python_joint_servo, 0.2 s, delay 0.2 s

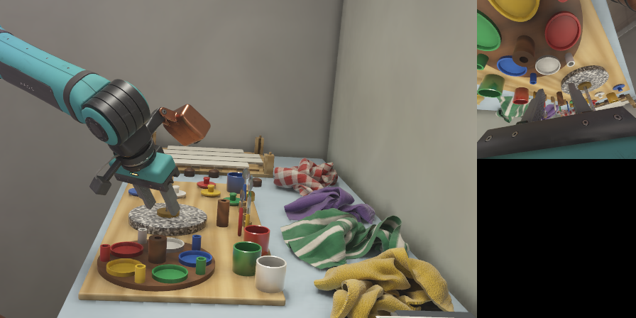R joints 36 8 94 35 83 -101, 678 -284 106, 29 50 -82, -87 50 0, 46. Camera 797 -1296 428, 2 98 -22, 100 0 7
arm.servo_j([0.621, 0.146, 1.634, 0.615, 1.454, -1.770])
arm.gripper.move(0.046)

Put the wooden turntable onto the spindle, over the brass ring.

arm.servo_j([0.691, 0.216, 1.569, 0.603, 1.487, -1.830])
